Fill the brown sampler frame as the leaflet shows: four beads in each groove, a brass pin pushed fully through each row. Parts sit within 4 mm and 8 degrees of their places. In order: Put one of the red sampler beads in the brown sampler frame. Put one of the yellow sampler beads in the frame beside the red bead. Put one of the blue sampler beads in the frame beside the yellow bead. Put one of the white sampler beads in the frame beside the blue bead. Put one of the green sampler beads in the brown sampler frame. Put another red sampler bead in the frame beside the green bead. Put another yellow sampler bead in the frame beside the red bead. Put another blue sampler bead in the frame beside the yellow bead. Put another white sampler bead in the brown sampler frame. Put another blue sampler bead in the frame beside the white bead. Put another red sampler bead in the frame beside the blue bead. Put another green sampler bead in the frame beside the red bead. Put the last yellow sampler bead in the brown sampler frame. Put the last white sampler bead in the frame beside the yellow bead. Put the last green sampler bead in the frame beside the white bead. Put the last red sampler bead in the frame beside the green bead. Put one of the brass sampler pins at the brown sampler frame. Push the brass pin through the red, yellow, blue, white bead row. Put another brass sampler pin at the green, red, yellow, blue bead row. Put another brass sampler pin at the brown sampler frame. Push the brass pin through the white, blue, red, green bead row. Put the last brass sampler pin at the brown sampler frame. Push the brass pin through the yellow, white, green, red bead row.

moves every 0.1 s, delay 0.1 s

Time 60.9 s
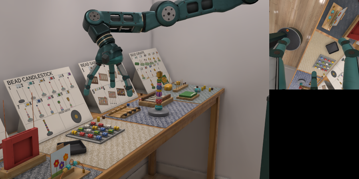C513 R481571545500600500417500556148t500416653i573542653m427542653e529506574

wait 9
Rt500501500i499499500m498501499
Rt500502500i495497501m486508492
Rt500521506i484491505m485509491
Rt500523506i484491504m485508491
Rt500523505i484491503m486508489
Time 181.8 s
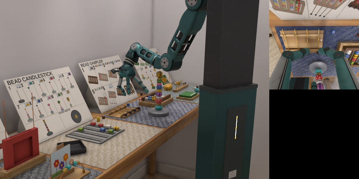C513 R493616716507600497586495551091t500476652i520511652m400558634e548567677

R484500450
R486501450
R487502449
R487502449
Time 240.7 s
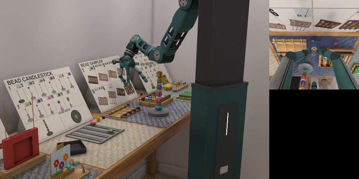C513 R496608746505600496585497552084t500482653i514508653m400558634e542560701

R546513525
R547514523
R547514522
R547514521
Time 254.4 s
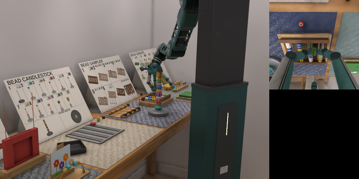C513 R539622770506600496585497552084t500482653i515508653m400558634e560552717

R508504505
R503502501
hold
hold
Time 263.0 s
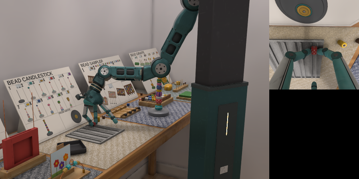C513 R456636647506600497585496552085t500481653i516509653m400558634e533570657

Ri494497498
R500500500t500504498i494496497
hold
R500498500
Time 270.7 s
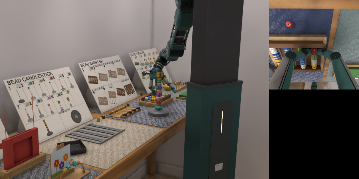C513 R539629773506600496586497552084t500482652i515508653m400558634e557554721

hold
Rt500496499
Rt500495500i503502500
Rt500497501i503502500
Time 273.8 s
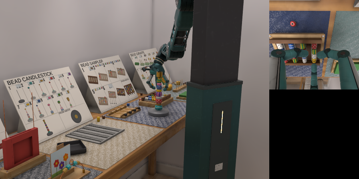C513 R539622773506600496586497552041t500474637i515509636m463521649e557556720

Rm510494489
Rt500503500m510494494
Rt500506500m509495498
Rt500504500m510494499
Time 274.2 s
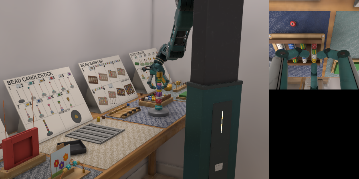C513 R539622773506600496586497552029t500478637i515509636m476514637e557556720

Rt500503500m505497500
Rt500502500m505497500
Rt500500499i498499499m501499499
Rt500502498i495497497m504498497
Rt500500499i499500499m501499499
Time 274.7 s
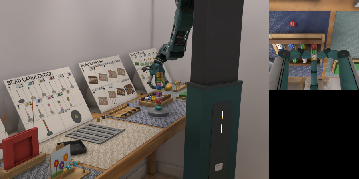C513 R539622773506600496586497552020t500482637i515509636m483510637e557556720

Rt500502499i498499499m503498499
Rt500504499i497498498m505497498
Rt500500501i501501501m500500501
Ri503502502
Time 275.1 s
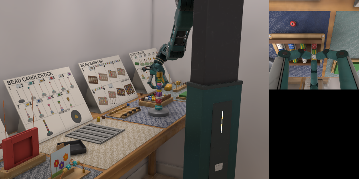C513 R539622773506600496586497552014t500484635i512507635m487508635e557556720

R500497500
R500494500
R500493500
R500495500
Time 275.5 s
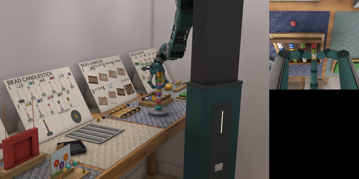C513 R539621773506600496586497552017t500483636i514508636m485508636e558556719

R500497500
hold
hold
hold
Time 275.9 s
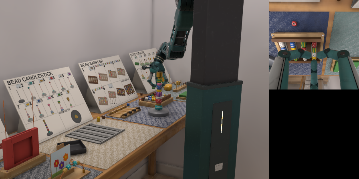C513 R539620774506600496586497552018t500483636i515508636m485508636e558556719

R500498500
R500491500e500492499
R500484500e500483499
R500482500e500480500
R500486499e500485500
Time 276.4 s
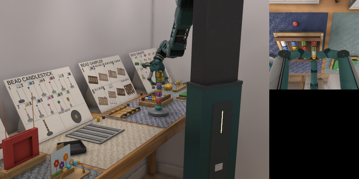C513 R539616774506600496586497552018t500483636i515508636m485508636e558553719

Re500493499
hold
hold
hold
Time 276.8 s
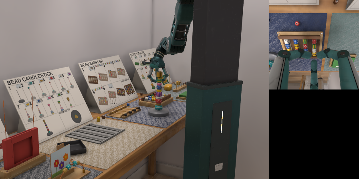C513 R539612773506600496586497552018t500483636i515508636m485508636e558549719

hold
R494500494
R487501487
R480504477502496499500
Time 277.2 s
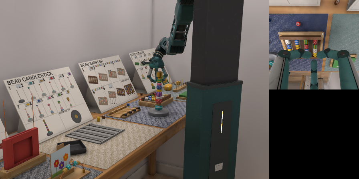C513 R537612772506600496586497552018t500483636i515508636m485508636e557549718

R474505470504493498500
R469505464504491497500
R467504461504491497500
R467503460504491498500
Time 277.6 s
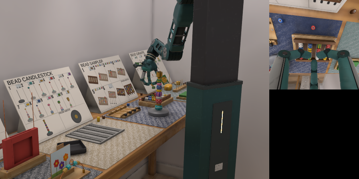C513 R525614759510600503579491560018t500483636i515508636m485508636e553557706

R468502459504491498500
R470501458504492497500
R471501458504492498500
R472501457504491498500
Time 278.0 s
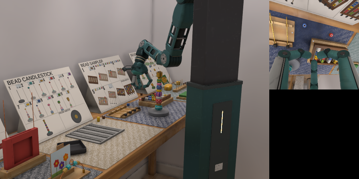C513 R510615739513598512569482570018t500483636i515508636m485508636e548564688

R473502456504491498500
R474503456504491498500
R475504456504491498500
R475504455504492497500
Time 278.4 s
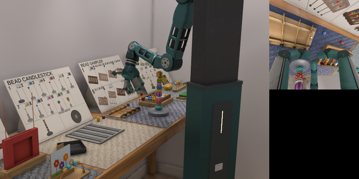C513 R498616720515597521558475577018t500483636i515508636m485508636e548567678

R475505454503492497500
R475505455503491498500
R477506456503491498500
R480505462502495499500
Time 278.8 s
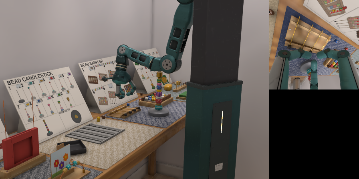C513 R489618703516595527548468582018t500483636i515508636m485508636e547567673

R484504471
R490502483
R495501491
hold
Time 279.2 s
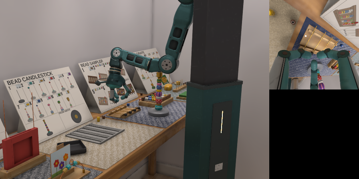C513 R483620692516594529545467583018t500483636i515508636m485508636e544567670

hold
R500500500
hold
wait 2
R499500500 B500500498
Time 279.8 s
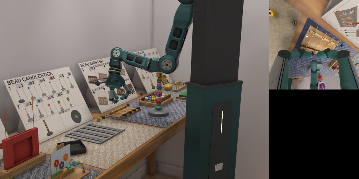C513 R482620691516595529546467583018t500483636i515508636m485508636e544567670

R499500500500499500500 B499500496
R499500500 B498500495
R498499499 B498500494
R497499499500499500500 B498500492
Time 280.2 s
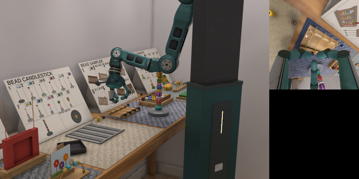C513 R483620692516595529546467583018t500483636i515508636m485508636e544567670

R497500499 B498500491
R497501498500499500500 B498500490
R496500497500498500500 B497500489
R495500497500498500500 B496500487
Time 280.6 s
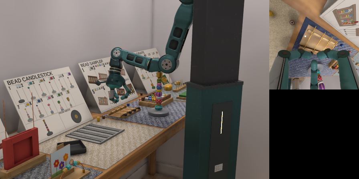C513 R483620693516594528547467582018t500483636i515508636m485508636e544567670

R495500496500498500500 B496500486
R494499496500497500500 B496500485
R493499495500497501500 B496500485
R493500495500497500500 B496500484
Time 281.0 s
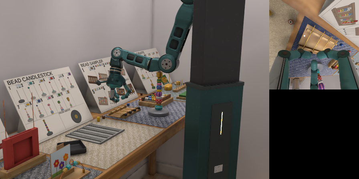C513 R483619694516595528547467582018t500483636i515508636m485508636e544566670

R493501494500497500500 B495500482
R493500494500497500500 B495500481
R492499494500497500500 B494500480
R492500494500496500500 B494500480
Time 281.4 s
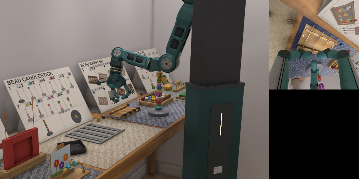C513 R484620694517594528548467581018t500483636i515508636m485508636e544566669

R491500493500496500500 B494500479
R491500492500496500500 B494500478
R490500492500496500500 B494500477
R490500492499496500500 B494500477
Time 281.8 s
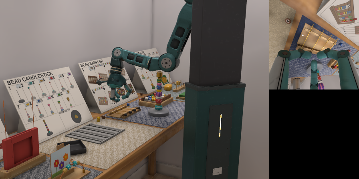C513 R484620695517594529548467581018t500483636i515508636m485508636e544565669

R489500492499495501500 B494500477
R490500491500495500500 B493500476
R490499491500496500500 B493500475
R489499491500496500500 B493500475
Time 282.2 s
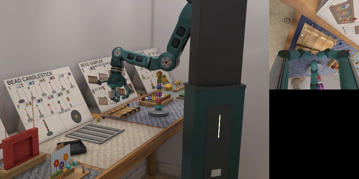C513 R484620696517594528549467581018t500483636i515508636m485508636e544563668

R489500491500495500500 B493500476
R488500490500495500500 B493500475
R488500490500495501500 B494500475
R489500491500495501500 B494500475
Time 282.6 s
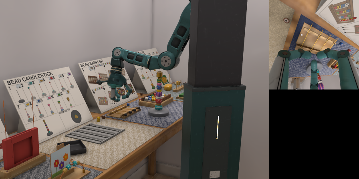C513 R484620696517594528549467581018t500483636i515508636m485508636e544562667

R490500491500495500500 B493500475
R489500490500495500500 B493500475
R488500490500495500500 B493500476
R489500490499495500500 B493500476
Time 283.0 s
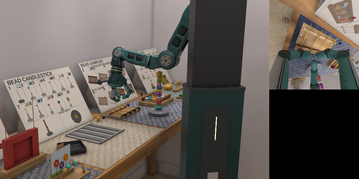C513 R485620696517594528549467581018t500483636i515508636m485508636e544561667

R489500490499495500500 B493500476
R489500491500495500500 B494500477
R489499491500495500500 B494500478
R490500491500496500500 B494500478
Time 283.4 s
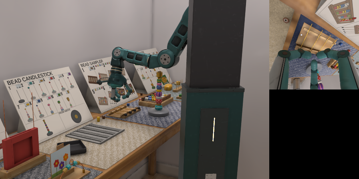C513 R485620696517594528548467581018t500483636i515508636m485508636e543560666

R489500490500496500500 B494500478
R490500491500496500500 B494500479
R490500491500496501500 B495500481
R491500491500496501500 B495500482
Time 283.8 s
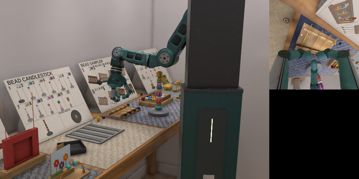C513 R484620696517594528548467581018t500483636i515508636m485508636e542558665

R491500492500496500500 B495500482
R491500492500496500500 B495500483
R492499493500496500500 B496500484
R493500493500496500500 B496500485
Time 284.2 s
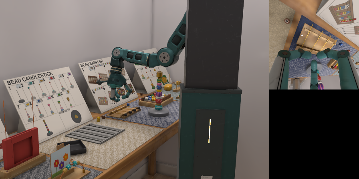C513 R484620695516594529548467581018t500483636i515508636m485508636e542557663

R493500493500497500500 B496500486
R493500493499497500500 B496500488
R493500494499497500500 B497500489
R494500494500498500500 B497500490
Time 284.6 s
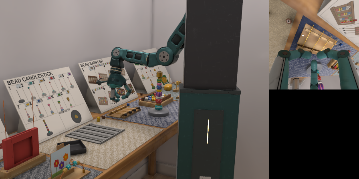C513 R484620695516595528547468582018t500483636i515508636m485508636e541556663

R495500495500498500500 B498500491
R496500495500498500500 B498500492
R496500496500498500500 B498500494
R496500496500498500500 B498500495
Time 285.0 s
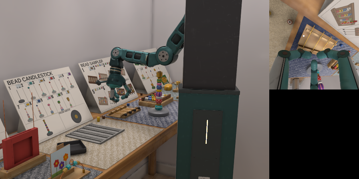C513 R483620694516595528547467582018t500483636i515508636m485508636e541556662

R497499496 B499500497
R498499497 B500500498
R499500495500499500500
R499500493 B500500498
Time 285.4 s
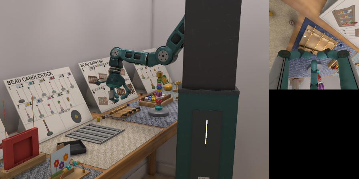C513 R483620693516594529546467582018t500483636i515508636m485508636e540555662

R499500494500499500500 B500500496
R498500495500499500500 B500500492
R497500495500499500500 B500500489
R496500495500499500500 B500500486
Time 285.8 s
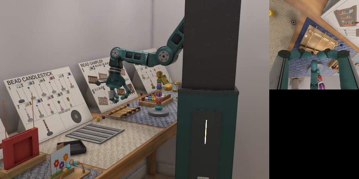C513 R483620692516594529546467582018t500483636i515508636m485508636e541556661

R496500494500498500500 B500500484
R495500492500497500500 B500500482
R493500490500497500500 B500500480
R491500488500497500500 B500500479
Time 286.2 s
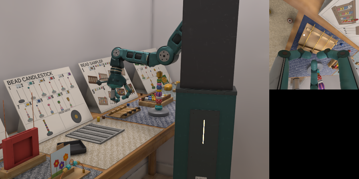C513 R484620694517594528547467582018t500483636i515508636m485508636e542555662

R491500488500496501500 B500500478
R490500487500496501500 B500500477
R490500486500496500500 B500500477
R490499485500496500500 B500500478
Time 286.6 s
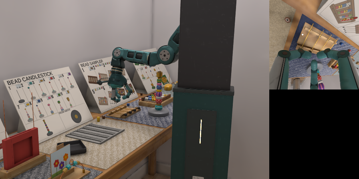C513 R485620695517594528549467581018t500483636i515508636m485508636e542555662

R490500485499496500500 B500500479
R489500485499496500500 B500500481
R490500487500496500500 B500500482
R491500488500496500500 B500500484
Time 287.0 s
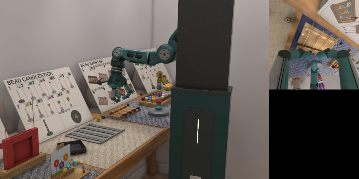C513 R485620694517595528548467581018t500483636i515508636m485508636e542554663

R492500489500496500500 B500500487
R492499489500497500500 B500500490
R494500491500497500500 B500500493
R495500493 B500500496
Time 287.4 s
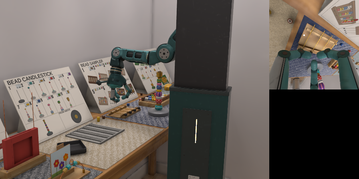C513 R484620693516594528547467582018t500483636i515508636m485508636e541553662

R496500494500498500500
R497500496
R498500497
hold
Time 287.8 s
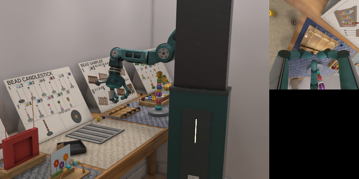C513 R483620692516594529545467583018t500483636i515508636m485508636e541552662

hold
hold
R499508498
R498517495500499500500
R498525495
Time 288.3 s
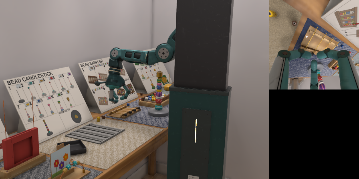C513 R482621691516594529546467583018t500483636i515508636m485508636e540552661

R498528497500499500500
R499521499
R500511500
hold
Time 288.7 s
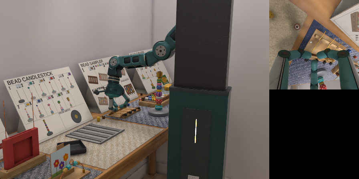C513 R481631690516594529544467583018t500483636i515508636m485508636e537549662

R501501500500500501500
hold
hold
hold
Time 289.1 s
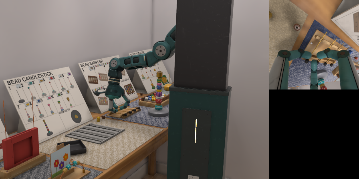C513 R482633690515594529544467583018t500483636i515508636m485508636e537550662

R503505501
R505511502500501500500
R505512502
R502509502499501500500
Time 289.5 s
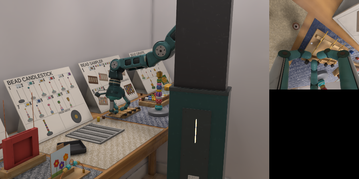C513 R483635690516594529545467583018t500483636i515508636m485508636e537550662

R501506501
R500504501
hold
hold
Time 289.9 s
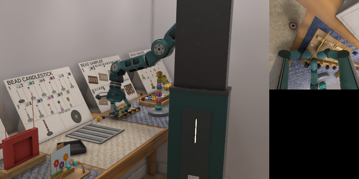C513 R483638691516595528546468583018t500483636i515508636m485508636e535547664

hold
Rt500505500i496498500m504498500
hold
Rt500505500i496497500
